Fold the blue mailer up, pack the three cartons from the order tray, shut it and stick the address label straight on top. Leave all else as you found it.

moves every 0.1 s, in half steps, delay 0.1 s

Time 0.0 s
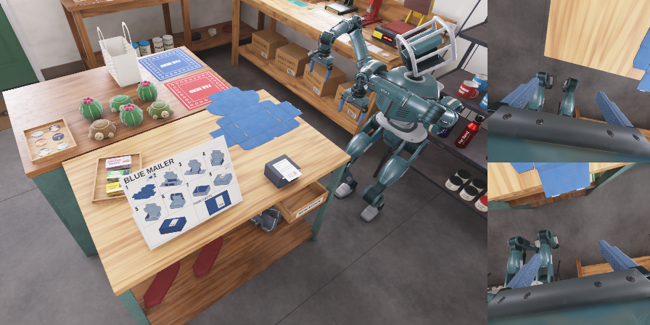C545 R610715636499600499442500581110e659664693 L632716543501600500441501581110e691673499

hold
B500499500
B501497500
B502493500
B503490500
B503487499
B504484499
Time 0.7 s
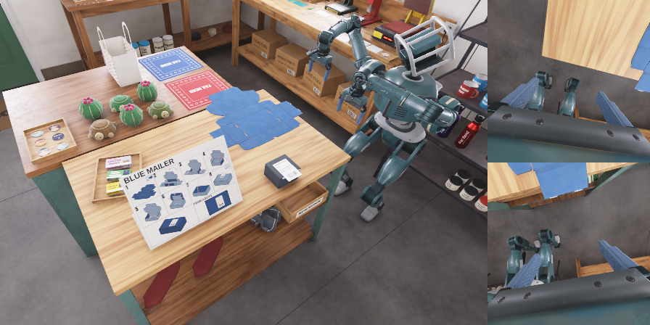C545 R608715638499600499442500581110e657664695 L630716545501600500441501581110e689673501

B505480499
B506477500
B506475500
B507473499
B508471499
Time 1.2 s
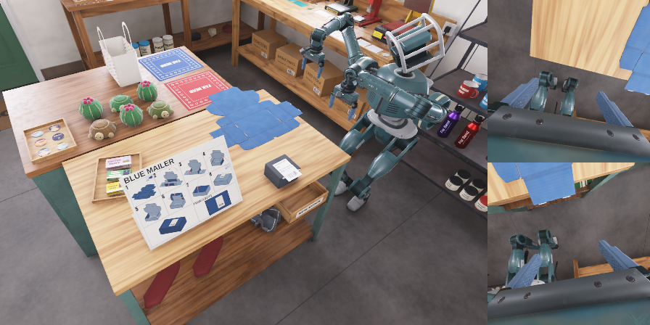C545 R600715644499600499442500581110e649664702 L622716551501600500442501581110e680673508

B508468499
B508466499
B509464499
B509464499
B510463499
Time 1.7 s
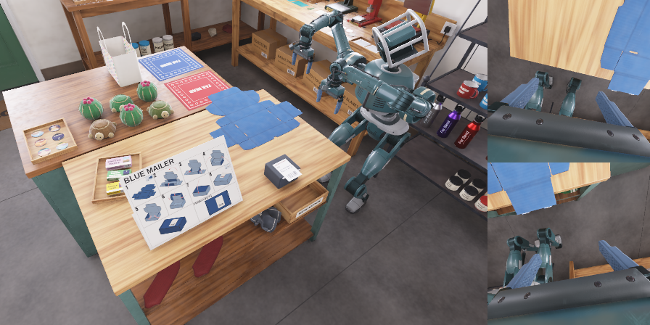C545 R585715658499600499442500581110e635664714 L607716565501600500442501581110e666673520

B510462499
B510460499
B510460499
B510461499
B510461499
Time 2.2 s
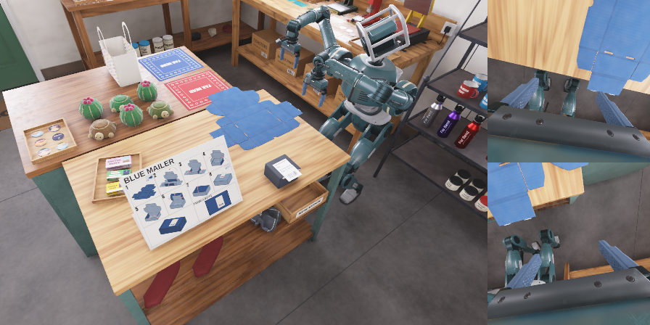C545 R569715672499600499442500582110e619664728 L590716579501600500442501582110e649673534

B510461498
B509463498
B509464499
B509465500
B509467499
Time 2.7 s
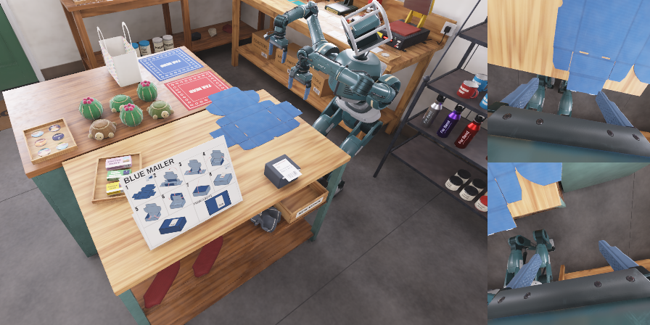C545 R553715686499600499443500582110e604664743 L574716593501600500443501582110e632673548

B508469499
B507471499
B506473499
B506476499
B506479500
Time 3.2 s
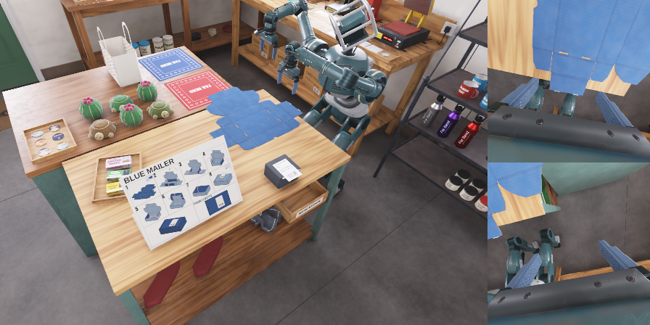C545 R540715698499600499443500582110e591664754 L561716605501600500443501582110e619673560

B505482500
B504485499
B503488499
B502491500
B501494500
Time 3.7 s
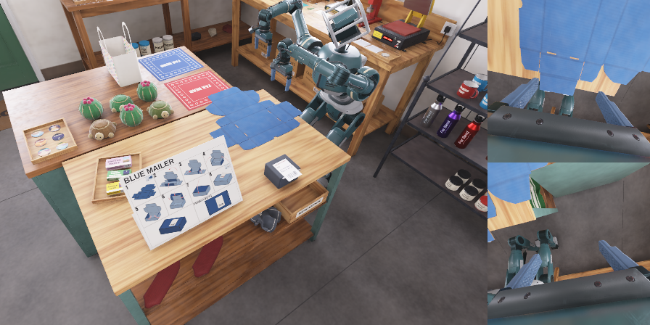C545 R533715705499600499443500582110e584664760 L553716611501600500443501582110e612673566

hold
hold
hold
hold
R500502502498502500500
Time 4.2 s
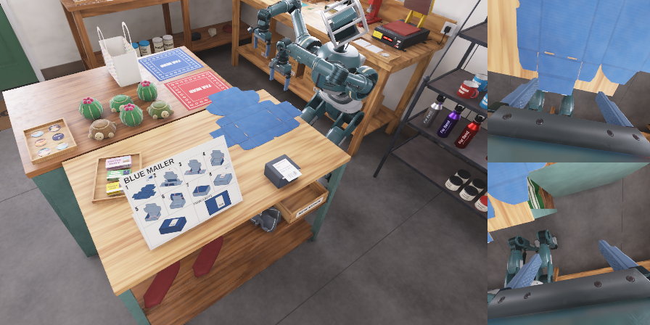C545 R532715706499600499443500582110e583664761 L552716612501600500443501582110e610673567

R499504504496502499500
R499508504494504499500e498518512
R499510506492506497500e497524516
R501514506490508496500e497532520
R501518504488510496500e496540524
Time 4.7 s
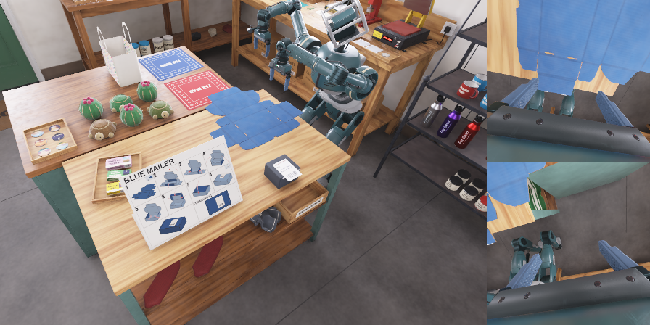C545 R532716707501600495446504584110e583667764 L552716612501600500443501582110e610673567

R500522502487510494500e492546523
R500526500485510491500e490552523
R499528494483510491500e486558522
R500530488483508491500e481562519
R501532480484506489500e471566513
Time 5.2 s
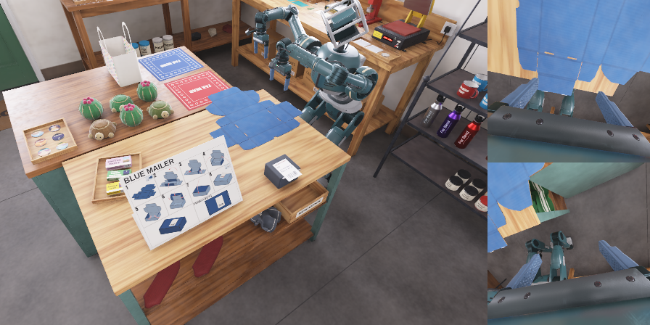C545 R532722707506598481454519587110e581680770 L552716612501600500443501582110e610673567

R501532470484504489500e464566506
R502530462486500489500e461564502
R503528456488498490500e458560495
R504524450489496490500e450556486
R505522444493494491500e443546476
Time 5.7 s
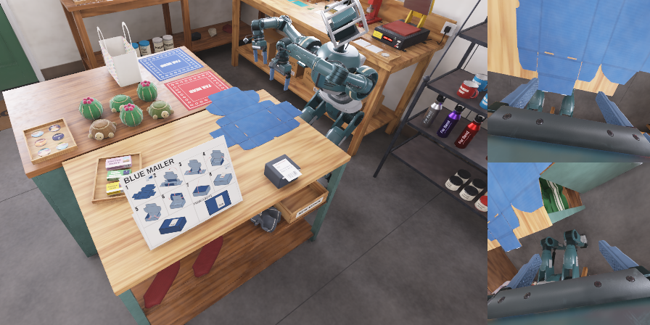C545 R532731698515593467459536584110e571698772 L552716612501600500443501582110e610673567

R508516440497492491500e440534472
R510512441501490494500e439528466
R510506441502488498500
R510504443506488501500e444510458
R511500447508490503500e447494455 Le502496498
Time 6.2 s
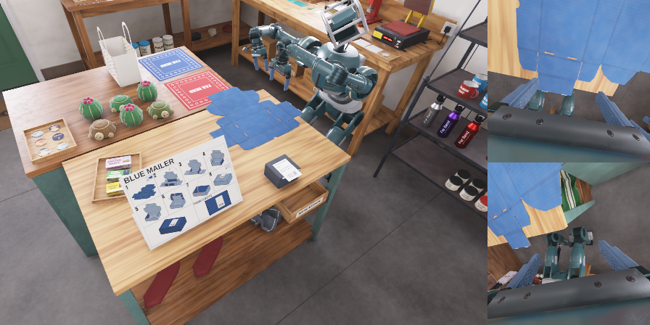C545 R534735682523592468455540580110e555707763 L552716612501600500443501582110e610673567

R510498453511490506500e455482456
R509494457514492511500e456472450
R506492463516492511500e461464453
R505492472514494512500e472464461
R502492478514496514500e479460466
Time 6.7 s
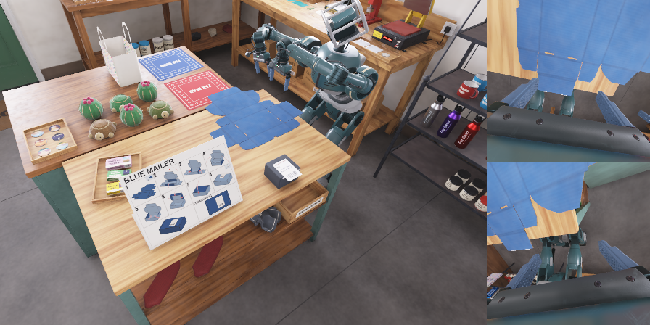C545 R536734670519596481446527580110e543702751 L552716612501600500443501582110e611672567

R501492484514498514500e483462467
R498492488514500512500e488460472
R495492491512502512500e494462477
R495492495510502512500e497468481
R496492497509500510500e499472484
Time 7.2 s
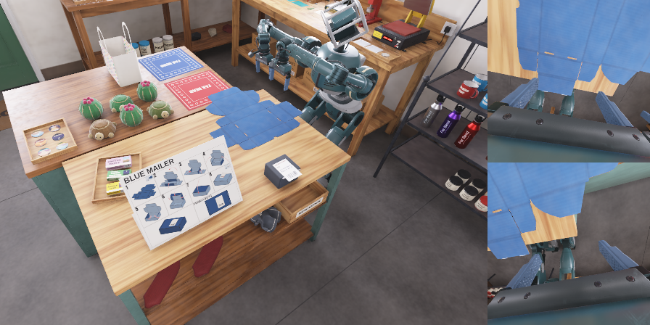C545 R536732665507600494443509581110e538691743 L552716612501600500443501582110e611672567

R496494499507500509500e500478488
R496496499505502507500
hold
R500498500502500500500
hold
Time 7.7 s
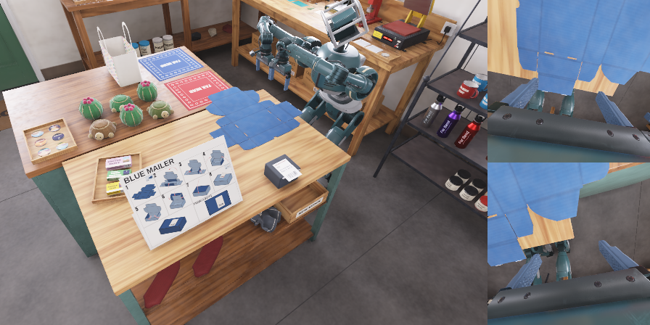C545 R535730665500600500443500582110e538687740 L552716612501600500443501582110e611672567

hold
hold
R511510482500500500460 L471514457494500509460
R525518462500500500460 L443530416487500518460
R530522452500500500460 L432536395487500520460
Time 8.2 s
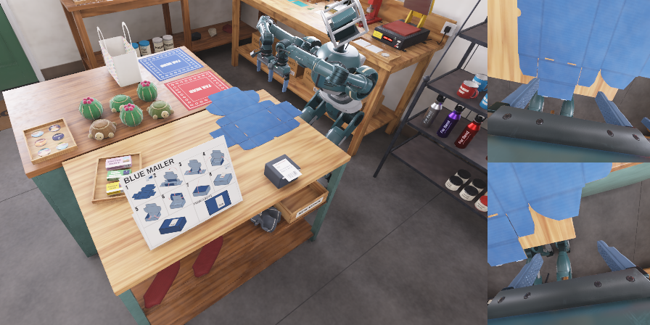C545 R537732662500600500443500582100e537686738 L548718606496600497443500582104e611673566

R530522456500500500460e487478457 L432534397486500522460e506520477
R527522458500500500460 L432534397484500522460e505520481
R528520454500500500460 L430536397484500522460e501524484
R528522454500500500460 L430536397484500522460e498528486
R528520456498500500460 L430534397484500524460e496530487
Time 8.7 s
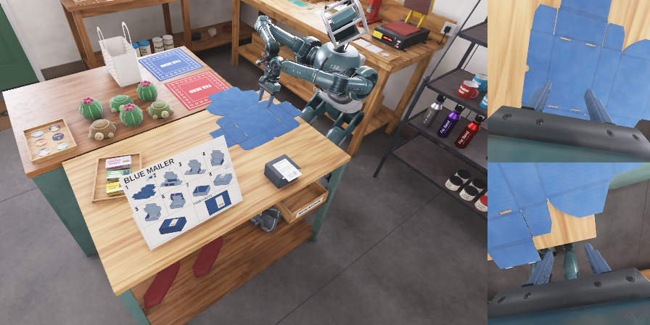C545 R545737650500600501443499582055e533681726 L529728579478596484443500582059e612680561

R530520456498500500460 L432534399484500524460e491534490
R530520456500500500460 L430534399484500522460e490536496
R528522456500500500467 L430534399486500522464e484540501
R525526458 L430534399486500524500e481546505
R522536465 L432536397484500524500e473550514
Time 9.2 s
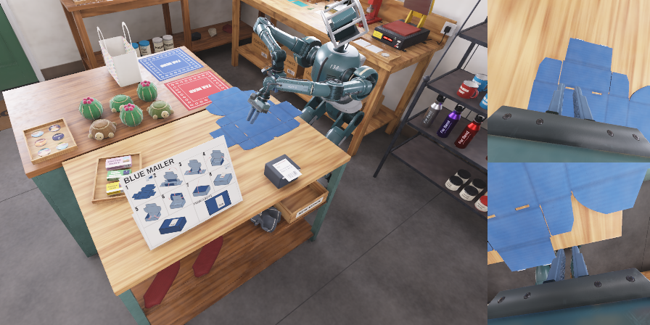C545 R552743637500600500443500582010e531678711 L511737551459587472443500582014e608689559

R516546476 L433542402484500522500e465556529
R508552489 L449566429487502516500
R503552496 L468588458492502511500
R500532500 L485564481
R500510500
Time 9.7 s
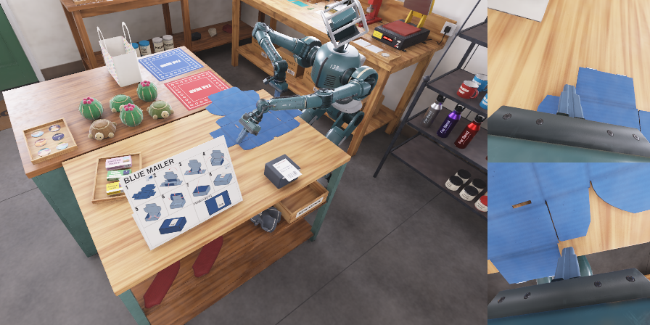C545 R555756633500600500443500582000e529682702 L498754532448577464443500582000e601705565

hold
hold
R498518498 L500520498
R497532495 L500536498
R497526495 L500530498
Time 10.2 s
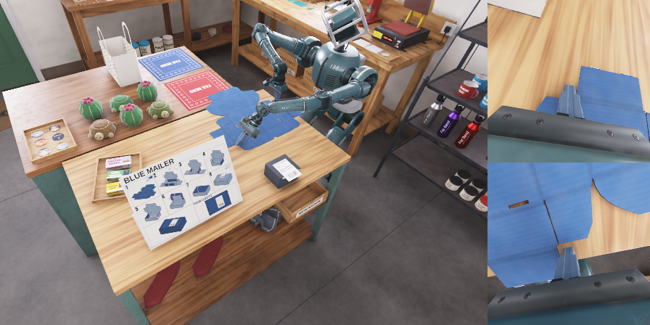C545 R555759633500600500443500582000e528683701 L498757532447577464443500582000e601708566

hold
hold
R484512501 L521510493503500496500
R468508509 L545508487505500493500
R448508520500502500500 L571508477508498489500
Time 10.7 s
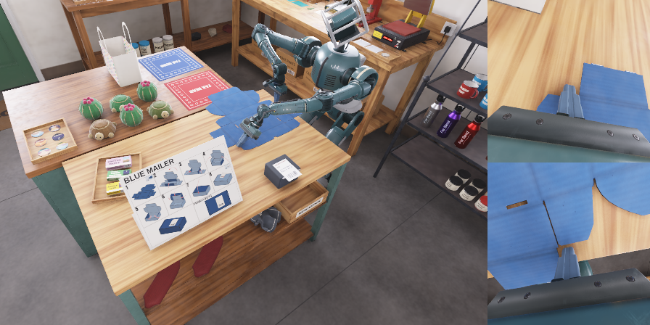C545 R554759633500600500443500582000e528684701 L501758532447577464444499583000e602708563

R441508527 L582508473508500489500e567468428
R439508526500500500500 L587508478510502488500
R438508522500500500500 L590508483511500486500
R434508517e501508531 L591508489510500488500
R433508511500502502500e503504521 L588508492508502487500
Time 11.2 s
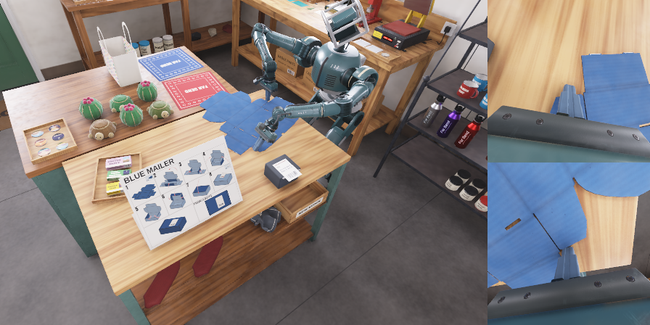C545 R541759639502600499443502582000e528688711 L523758525454584470443498582000e619701546

R430508505 L590508497511502486500
R431508499 L591508501511500484500
R435508491500500502500 L592508507513500484500
R434508485498500502500 L593508511513500482500e562486478
R435508477 L590510517513500482500
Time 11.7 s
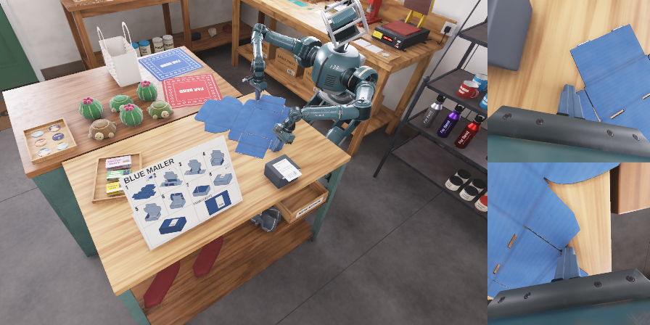C545 R525759639503600499443503582000e528689714 L546759526464591479444497583000e638698535

R438508473 L589510523513500482500
R439508466498500502500 L588510529513500482500
R444508460 L588510533513500482500
R449508455e497504455 L589510539513502482500e554494493
R451508451496500501500e498504451 L588510545513502480500
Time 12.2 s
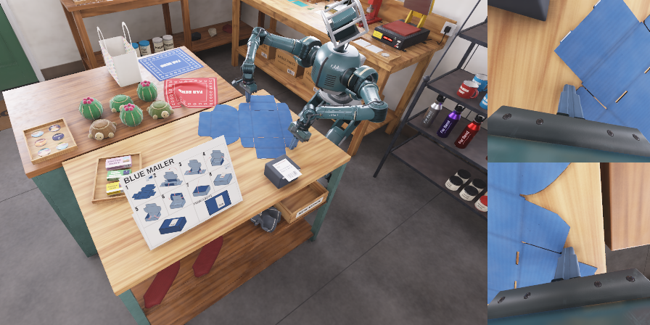C545 R511759632503600498443503582000e526691706 L569759532476596488444496583000e655697531

R456508446 L587510551513500480500
R461508443 L586510557513500482500
R466508438 L579510560515500482500
R470508436 L569510560515500480500
R479508444 L554510554513500482500
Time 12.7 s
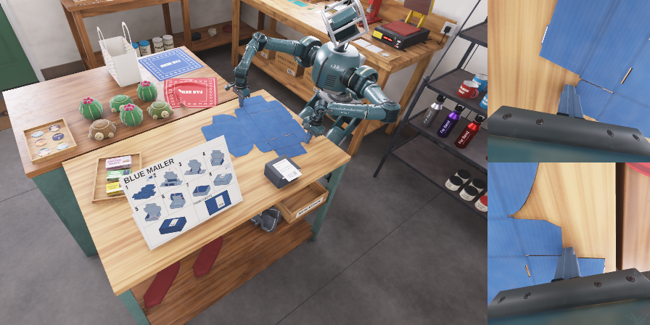C545 R502759618503600498444504583000e526693691 L590759546489599498444495582000e668697530

R485508455496498501500 L539510543511500486500
R493508470 L524510526e506494501
Le502496500
R499508492496500499500 L505510507505500497500
hold
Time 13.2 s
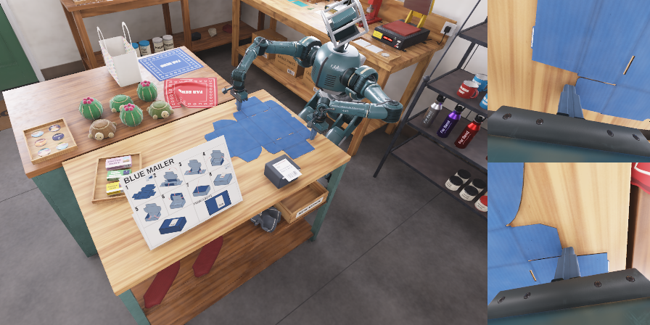C545 R499759612503600497443504582000e527695682 L597760552496600503443495582000e671696530

R495504495496502501540
R468482507494514511540
R439460524495528519540e500470526
R418458539494536525540e500468535
R409472546493536527532e496484534
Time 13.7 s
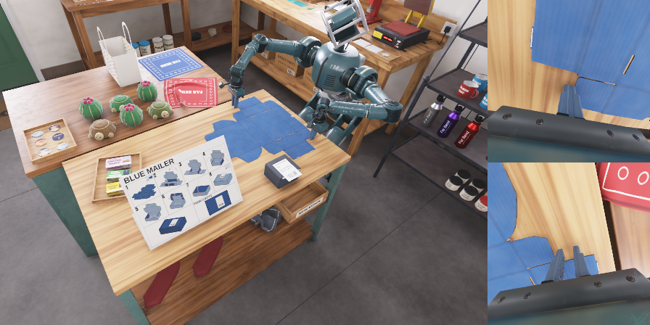C545 R490754615492600494455501589023e527693685 L597760552496600504443495582000e671696530

R403482549494536525500e497490528
R403484547494536525500
R403488547494536525500
R407498545496532524500
R423524536498520514500
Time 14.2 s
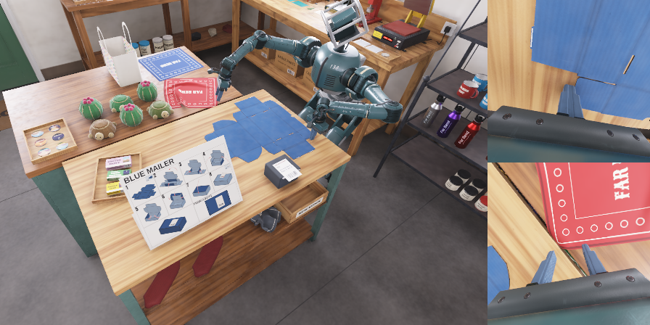C545 R465749628467594496487500599050e527690692 L597760552496600504443495582000e671696530

R441546523
R468546511
R489532502500500502500
R500514498
hold
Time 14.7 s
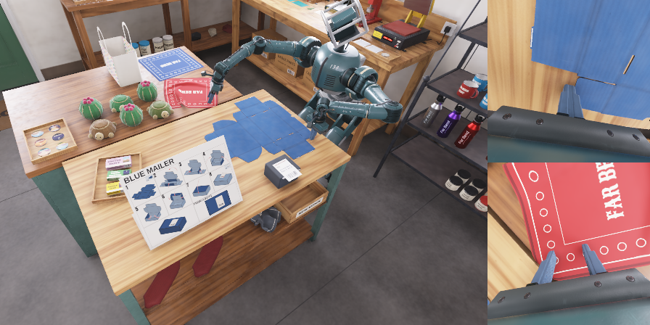C545 R454758633462593497494500600050e526697689 L597760552496600504443495582000e671696530

hold
hold
R515508519500490498500e498484534
R528508537500480498500e497476568
R537508549501476496500e498484585
R537508547501476496500
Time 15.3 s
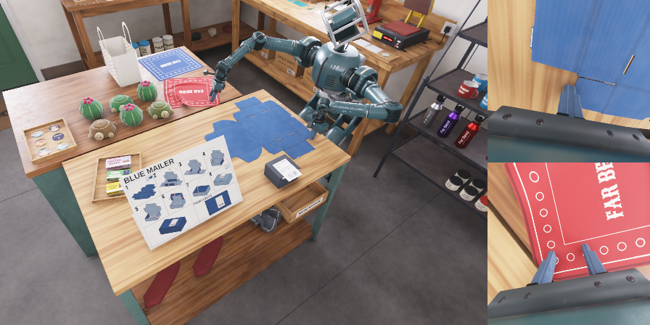C545 R458758638463593494484500599050e525694696 L597760552496600503443495582000e671696530

R537508549501476496500
R537508549501474496500
R537508549501474496500
R537508547501476496500
R537508547501476496500
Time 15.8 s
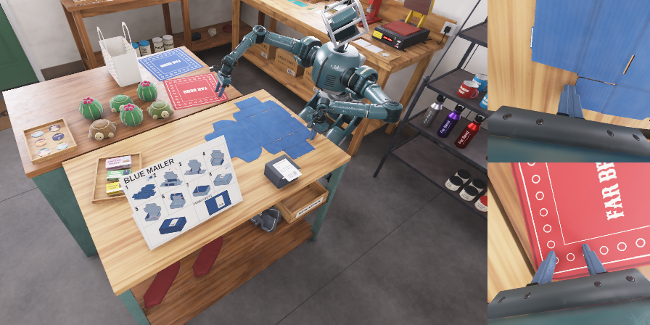C545 R467758650466593487462500593050e527693717 L597760552496600504443495582000e671696530

R537508549501476496500e520504564
R537508549501476496500e522504562
R535508544501478496500
R524508528501486496500
R510508512
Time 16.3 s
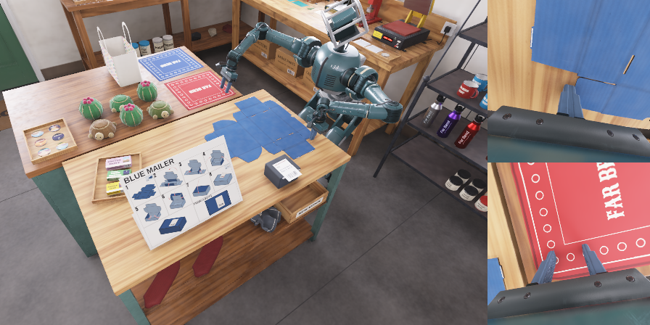C545 R475758661470593481445500583050e532695734 L597760552496600504443495582000e671696530

hold
hold
R509472481506500489460 L488472488500500502500
R515440458509500481460 L469440466497500504500
R521446420509500481460 L436448445497502508500
R529482397509500481462e475472392 L412480433497502508500e435484503
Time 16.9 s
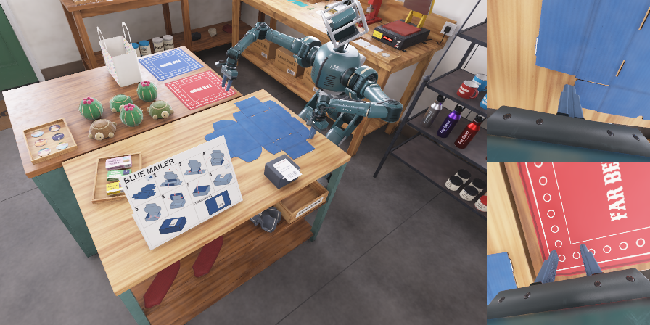C545 R477754659476595483443500582042e531692730 L595755550495600503443495582000e670695531

R533502384509502483500e479480381 L399498426495502505500e420488507
R534500382509502483500e488492376 L397498426495500505500e415496510
R533500384509500483500e497504372 L399498426495500507500e413502514
R533504386507500483500e506512369 L399500426494502509500e412508520
R530518395507502485500 L406514432495502507500e411518524
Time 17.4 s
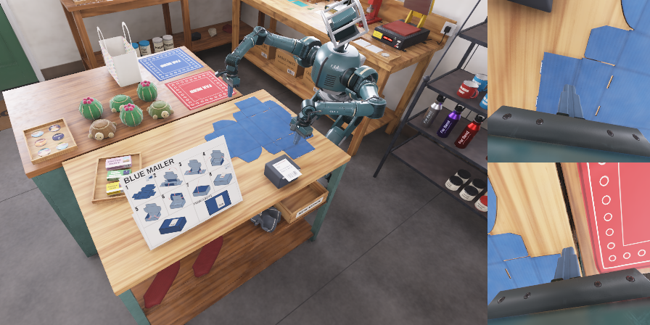C545 R486749627494599492444503583000e527688698 L568750530490599500445494583000e649693533

R525532411506500489500 L420532442495502505500e421528525
R515546446503500492500 L451548465e451530516
R505550483 L482552489e481524505
R498532502 L496532499
hold
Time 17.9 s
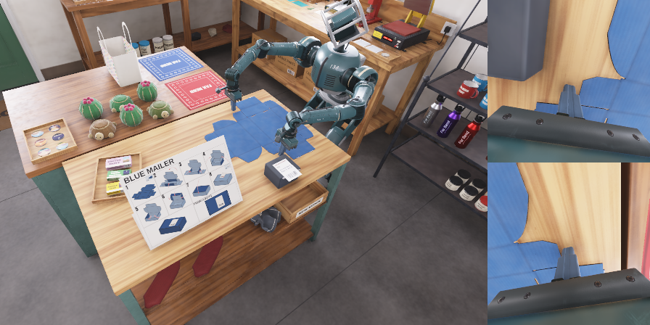C545 R491758609504600496445505583000e530696674 L552759519486599498446494584000e632699538

hold
R508506489 L489508514
R518504479 L481504527
R518496477 L482498525
R508488489 L492488509
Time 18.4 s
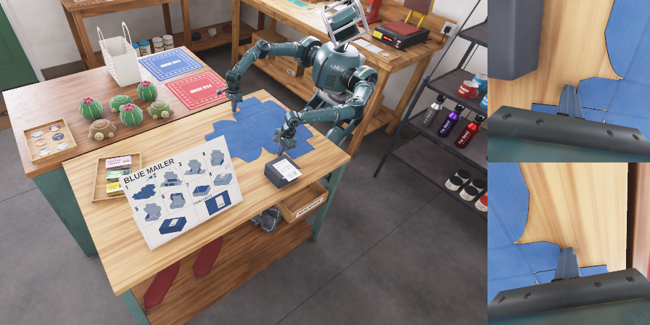C545 R493759607503600496445505584000e530696673 L550759521486599497446495584000e631699539

R508478491 L492478509502500502500
R508472489 L491474515
R511470484 L489472518
R516468478 L484468524
R519468473 L481468529
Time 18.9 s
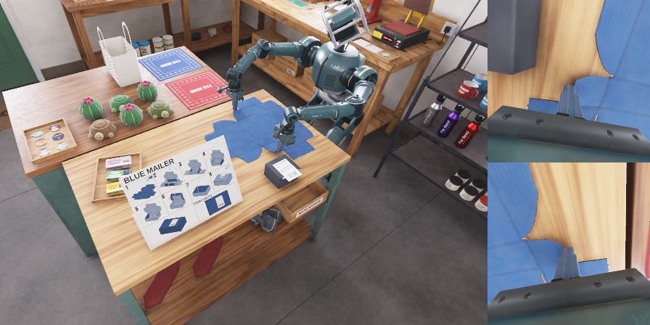C545 R493755606502600497446504584000e531694672 L550755522486599496445496584000e630697539

R518476475 L481478527
R500502500494498497500 L500504500506502503500
R483532528491498494500 L519532471508502503500
R481552531489500492500 L519552469507502505500e523524484
R489552516487500492500e485524532 L509552485507502505500
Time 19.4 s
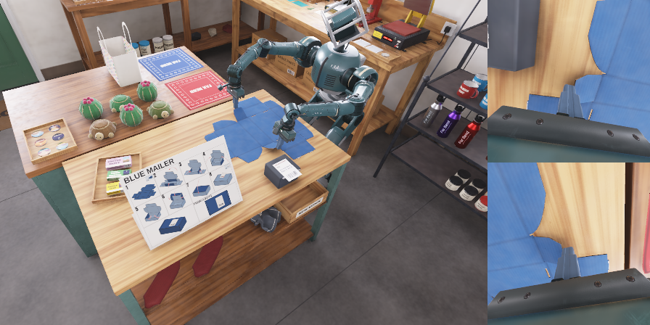C545 R494752606504600494445507583000e530694674 L550752522485599498446494584000e631697539

R503536494491500494500 L497538506505500505500
R511512482492500497500 L489512518506500503500
R516482474491500494500 L484482526514502502500
R514462476488500490500 L484462524522502502500
R521450469482500489500 L478454533528504503500
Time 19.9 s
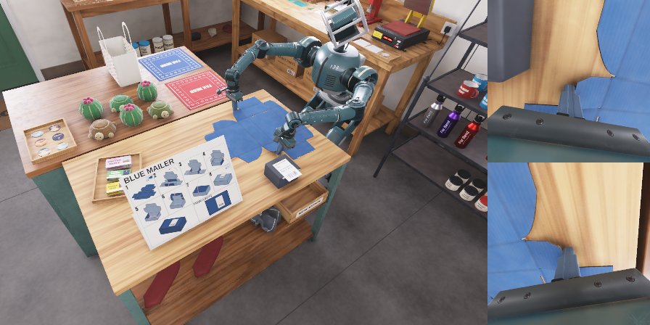C545 R494758605510598486446517583000e529697677 L549758523482598505447486583000e632700538

R527456462480500489500 L475458540530504501500
R530466456486500489500 L470468546526502500500
R528472456491500492500 L470472544518500501500
R530480456 L470482544
R530492456e514496466 L470492544
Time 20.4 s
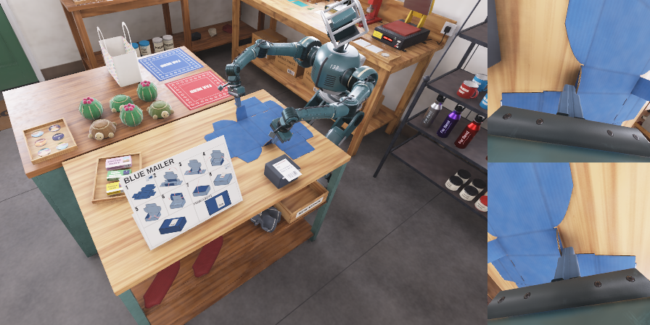C545 R500747596518594472448533579000e529696675 L543747532481594528448466579000e624700543

R530506452498500500500e516498464 L468506547
R530518452 L470518548
R527530460 L473530540e480508513
R522538467 L478536533e480510511
R514538478 L484538522e485512508
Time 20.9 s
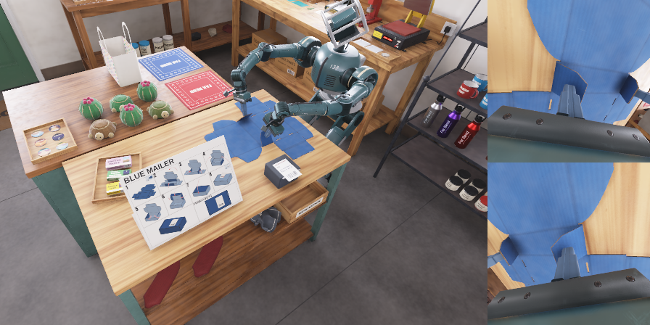C545 R508749583519594471449534579000e533697666 L535750545481594528448466579000e618701547

R509536485 L489536514e489514504
R503520492 L495520507e498512500
L500508502e500506498
R500502500
hold
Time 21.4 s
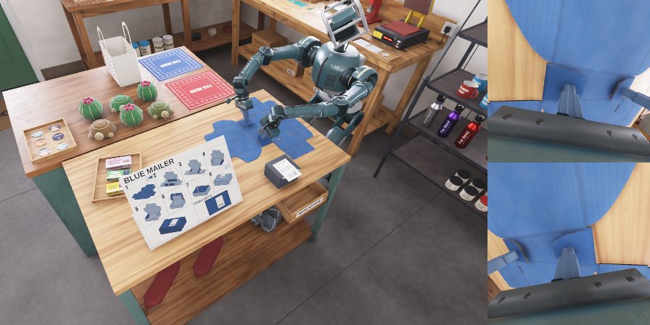C545 R510756580519594471449534579000e534701663 L532757548481594528448466579000e616703548

hold
hold
R494454511506500503500 L506454487496500497500
R488408522509500506500 L516408476493500495500
R497396542509500508500 L538398480491500492500
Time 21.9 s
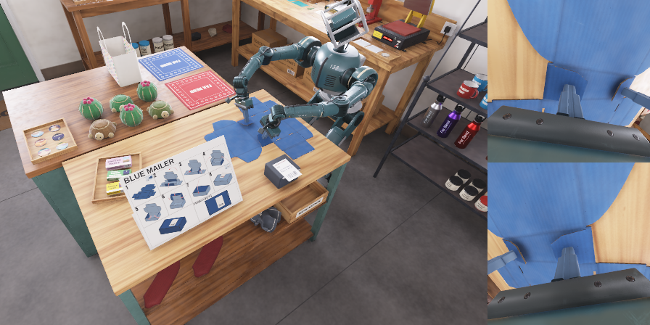C545 R510753581518594473448533579000e535699663 L533753547482594527448467579000e617702548

R510424562511500506500e486436559 L559424486489500492500e546446477
R527458582511500506500e477442587 L583458491489500492500
R543486594509500506500e474458605 L603486501491500492500
R552510600509500506500e478474608 L612510508493502493500
R557522599510500504500e488480597 L611522514491502494500
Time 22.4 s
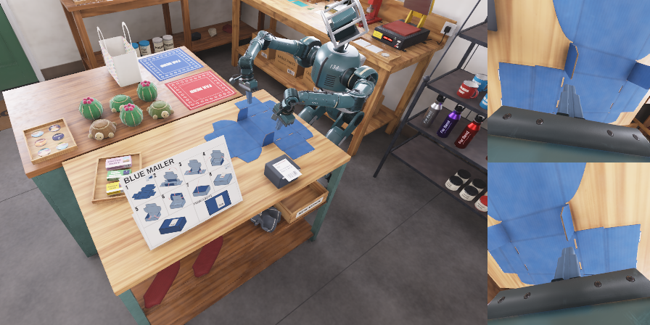C545 R515736599512598481447522582000e531684681 L551736544488598518446478581000e632690540

R559530597510500504500 L611530516491500494500
R560534593511500506500 L609534518491500492500
R560536593511500506500 L609536518493500493500
R560536593510500504500e505496570 L607538518493500493500
R555542586510500504500 L601544517491500492500
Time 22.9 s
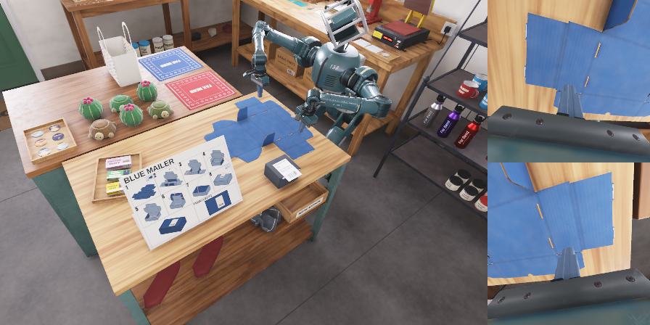C545 R530743624506599490446512583000e529681705 L581744548493599510446488583000e659692532

R550552577510500504500 L591552515493500493500
R531562548 L557562510497500495500e545520499
R511564518 L520564503
R502544502 L502544500
L500516500
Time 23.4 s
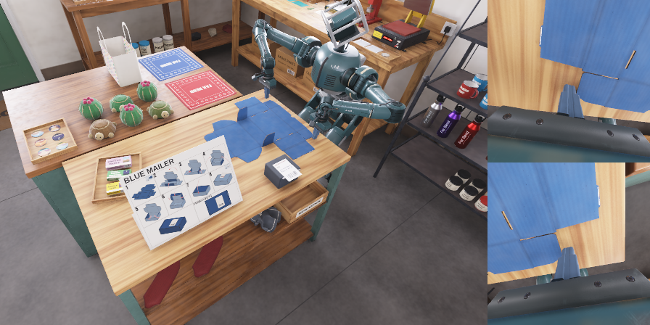C545 R540758640503600495446506584000e529684716 L599758550496600504445494584000e674697530

R500504498
hold
L498506502
R506504489 L492506511
R514504478 L486504522
